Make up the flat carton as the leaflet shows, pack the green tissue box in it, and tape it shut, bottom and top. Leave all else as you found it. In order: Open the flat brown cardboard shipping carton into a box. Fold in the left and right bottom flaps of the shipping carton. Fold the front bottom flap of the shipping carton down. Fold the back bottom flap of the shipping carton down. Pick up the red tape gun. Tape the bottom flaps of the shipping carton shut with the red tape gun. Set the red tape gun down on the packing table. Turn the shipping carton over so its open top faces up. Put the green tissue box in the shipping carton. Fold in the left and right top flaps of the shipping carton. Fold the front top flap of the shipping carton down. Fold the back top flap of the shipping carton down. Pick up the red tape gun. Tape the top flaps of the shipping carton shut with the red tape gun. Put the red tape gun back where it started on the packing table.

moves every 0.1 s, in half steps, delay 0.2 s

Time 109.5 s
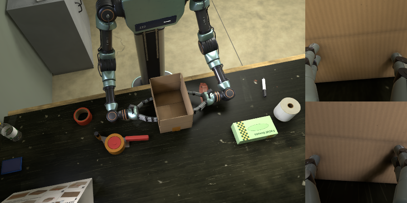C561 R489813402598500517517487402126t500425645i512574646m488574647e424784466 L542813412402500482482514597126t500574646i512427647m488426646e573780490

R504498502 L492498503t500498501m500506502
R490496495498498502500 L507498509504500498500i500501500
R479496486498498504500 L522496518506496497500
R476494474499494512500t500502501i500499501m500499500 L527496533511488491500t500500499m500502501
R481494462500490520500t500497499i500502500m500501500 L520496546513482485500t500502499i500498499m500497499
R490492451502488526500t500495498i500503499m500502499 L513494557516476481500t500503499m500495499
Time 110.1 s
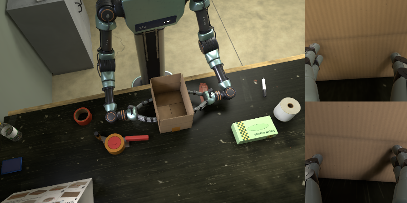C561 R486813400598502519519487403125t500430647i512571648m488572648e422782462 L545813414402502480480512597126t500572647i512428647m488431648e575782497

R497492447501486528500 L507492559518474480500
R499492444501486530500 L505494561518474480500m500498499
R501494446501486530500 L503492556518476482500
R512494453499488528500 L493494552516478481500
